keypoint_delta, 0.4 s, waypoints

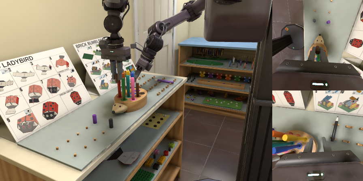R -24 375 1111, -51 86 -3, 18 15 97, 32. L -86 285 891, 0 100 0, -87 0 49, 15. Base. Camera 468, -1 36 93, 100 3 0

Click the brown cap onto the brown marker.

R418494561581536508604527502 L556489566515500492488500507 B500500500
